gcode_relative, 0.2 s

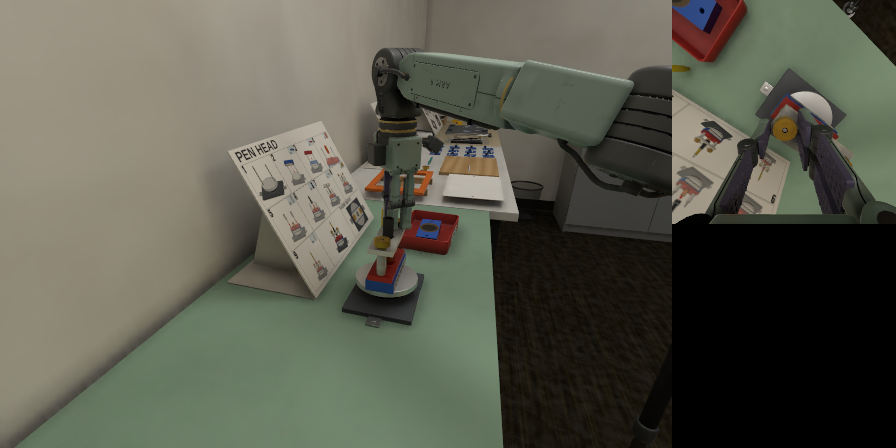R 719 -98 939, 0 0 -100, -38 93 0, 31. Camera 761 541 1186, 9 -92 -38, -100 -9 -2

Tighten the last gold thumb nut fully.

G91 G1 X-0.3 Y-0.5 Z0.1 A0.0 B0.0 C2.7 S0.2
